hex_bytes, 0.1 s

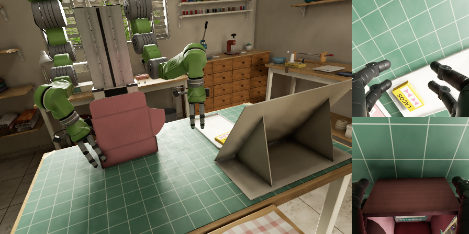R -340 411 648, 32 94 14, -39 0 92, 126, tips 19 -74 147, 18 74 146, -18 78 144, -18 -76 145. L 55 359 731, -1 100 0, 10 0 99, 62, tips 18 39 146, 18 -39 147, -18 -39 147, -18 39 146. Base. Camera 453, -4 41 91, 100 9 0

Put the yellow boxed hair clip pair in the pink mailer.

8008008008008008000008008008008008008008008008008008008006B17C38007FF804652821800800800800800800800800800800800800800800800
